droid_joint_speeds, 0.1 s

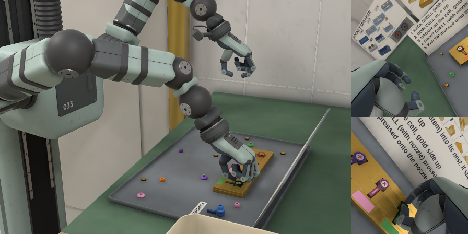R joints 119 6 57 80 50 1 -21, 606 -11 22, 0 0 -100, 99 15 0, 3, tips 14 27 91, 15 49 93, 5 36 59, -8 35 52. L joints 167 33 36 120 62 -14 -1, 462 252 168, -1 -1 -100, -94 -34 2, 10, tips 14 -23 91, 14 -56 92, 5 -36 62, -8 -34 55. Torso joints 518. Base. Camera 1019 -879 549, -52 78 -36, 84 55 -1

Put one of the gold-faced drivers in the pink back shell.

[0.08, 0.02, 0.03, 0.04, 0.04, -0.05, 0.01, 0.86, 0.000, -0.018, 0.008, 0.000, 0.000, 0.000, 0.000, 0.000, 0.011, 0.000, 0.000, 0.000, 0.00, 0.00, 0.00, 0.00, 0.00, 0.00, 0.00, 0.87, 0.000, 0.000, 0.000, 0.000, 0.000, 0.000, 0.000, 0.000, 0.000, 0.000, 0.000, 0.000, 0.000, 0.000, 0.000, 0.00]
